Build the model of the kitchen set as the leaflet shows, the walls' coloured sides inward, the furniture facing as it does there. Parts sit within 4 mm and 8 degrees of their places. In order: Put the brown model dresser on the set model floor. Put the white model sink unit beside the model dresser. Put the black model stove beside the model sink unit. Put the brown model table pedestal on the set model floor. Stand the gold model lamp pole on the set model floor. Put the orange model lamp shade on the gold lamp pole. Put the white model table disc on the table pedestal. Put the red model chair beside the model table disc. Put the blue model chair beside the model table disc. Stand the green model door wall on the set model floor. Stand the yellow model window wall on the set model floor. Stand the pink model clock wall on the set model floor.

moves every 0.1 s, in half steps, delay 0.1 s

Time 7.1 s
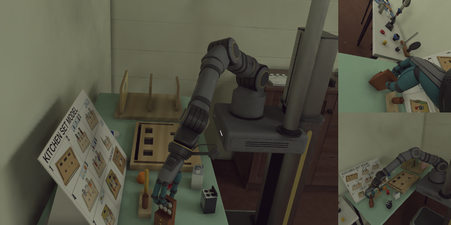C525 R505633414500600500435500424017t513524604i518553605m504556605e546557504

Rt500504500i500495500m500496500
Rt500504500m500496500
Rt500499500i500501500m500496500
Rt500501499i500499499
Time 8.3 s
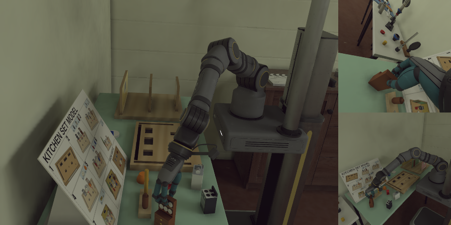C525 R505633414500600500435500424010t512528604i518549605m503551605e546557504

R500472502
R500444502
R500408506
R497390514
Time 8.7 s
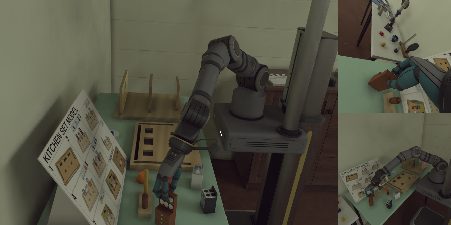C525 R505625414500600500435500424010t512528605i518549605m503551605e546554505

R496382528500498500500
R493388544500492500500
R492410554500480500500
R490436557500466500500
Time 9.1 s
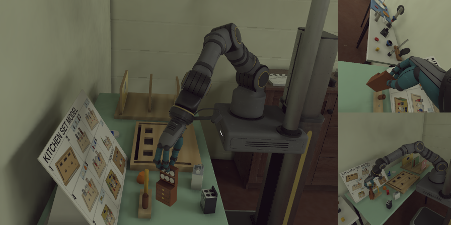C525 R504606420500600500438500421010t512528605i518549605m503551605e547545514

R488462565500458498500
R487480571500454498500
R485492579500454498500e460498584
R484502585500454498500e458506585
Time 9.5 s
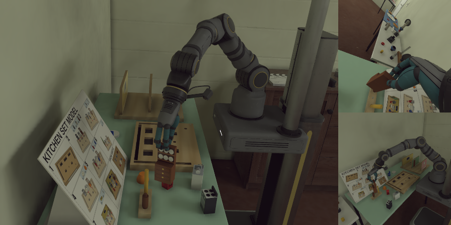C525 R502601432500600500461500408010t512528605i518549605m503551605e542541527

R484508591500454498500e458514587
R484510593500454500500e462520586
R484512593500454500500
R484512593500454500500
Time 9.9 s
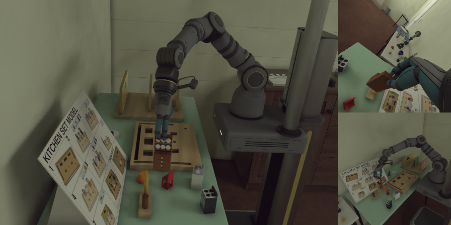C525 R500603448500600500488500401010t512528605i518549605m503551605e536544543

R484512591500454498500
R484512593500454498500t503511496
R484512591500454498500
R484512593500454500500
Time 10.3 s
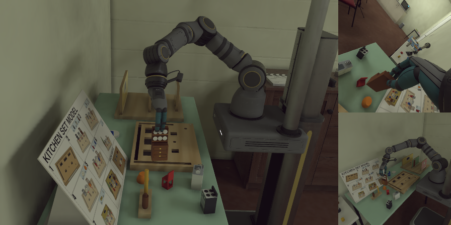C525 R497605462500600500513500401010t513528604i518549605m503551605e532549552

R486512591500454500500
R486512591500454498500
R484512591500456498500
R484512591500456498500
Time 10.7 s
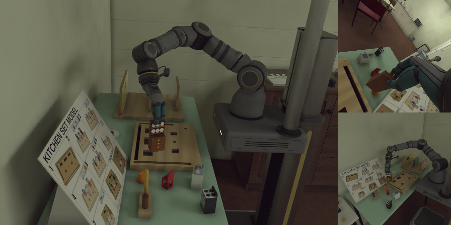C525 R494607480500600499543499410010t513528604i518549605m503551605e529557563

R484512593502454500500
R486514591502454500500e493532522
R486514591502454500500
R484514591500454500500
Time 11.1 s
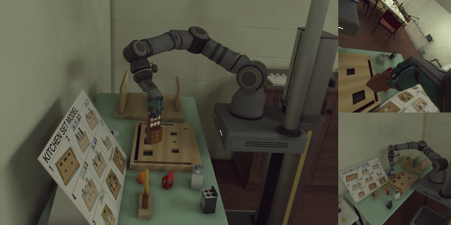C525 R492610496500600499566499425010t513528604i518549605m503551605e528562568

R484512591500454500500
R484512591502454500500
R486512591502454500500
R486512591502454500500
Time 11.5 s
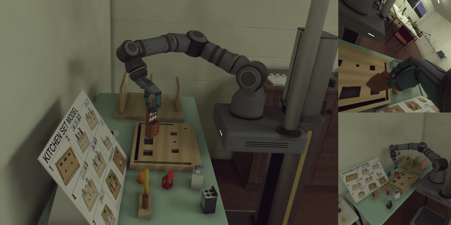C525 R489612512500600499585499447010t513528604i518549605m503551605e528565570

R484512591502456500500
R484512591502456500500t501511497
R484512591502454500500e502494500
R486512589502454500500e506480496
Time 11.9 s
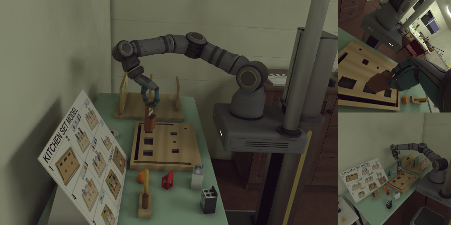C525 R487614528501600499596499472010t513528604i518549605m503551605e528566572

R486514585502456500500e507472490
R487518577502460500500e504482494
R490528555500472500500
R494536532500484500500
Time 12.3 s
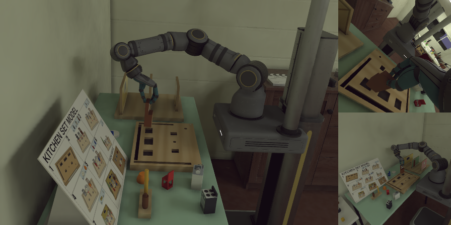C525 R484618542501600500600499496010t513528604i518549605m503551605e529563571

R499530512
hold
hold
hold
